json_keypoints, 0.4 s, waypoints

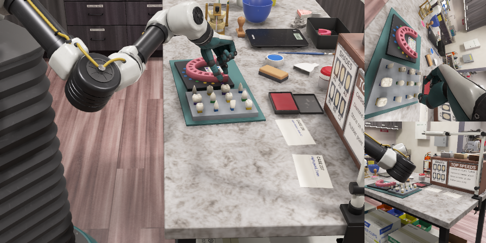R 459 -478 124, 13 -40 -91, 95 31 0, 16, tips 15 25 124, 15 68 125, 6 43 75, -10 40 66, -21 39 59. Base. Camera -489 -1150 706, 64 55 -54, 66 -75 1
{"arm": {"points": [443.3, -430.4, 233.0, 441.8, -484.0, 124.2, 475.8, -473.0, 124.1], "thumb": [15.1, 25.0, 124.0], "index": [15.4, 68.2, 125.0], "middle": [6.3, 43.5, 74.5], "ring": [-9.9, 40.0, 66.5], "little": [-20.8, 39.0, 59.4]}, "base": [0.0, 0.0, 0.000]}

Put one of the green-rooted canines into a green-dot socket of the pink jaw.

{"arm": {"points": [449.8, -428.2, 235.0, 440.9, -477.3, 124.6, 475.0, -472.5, 125.0], "thumb": [15.1, 24.0, 124.0], "index": [15.4, 69.3, 125.0], "middle": [6.3, 43.5, 73.5], "ring": [-9.9, 40.0, 65.5], "little": [-20.5, 38.9, 59.3]}, "base": [0.0, 0.1, 0.001]}
